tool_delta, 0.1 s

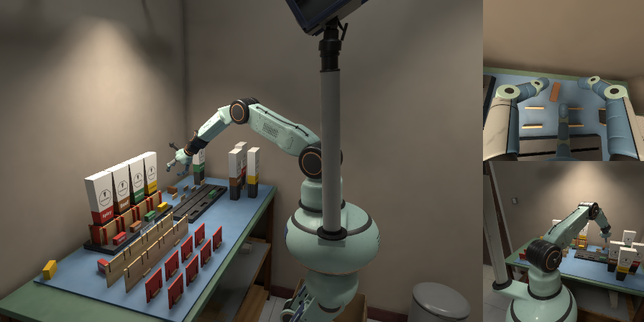R -350 540 1618, -59 72 36, 62 13 77, 52, tips 0 -34 147, 29 17 147, -29 17 147. Base. Camera 693, 0 29 96, 100 -1 0

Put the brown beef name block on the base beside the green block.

R501500499500499484500t500500500i500500500m500500500 B500500500
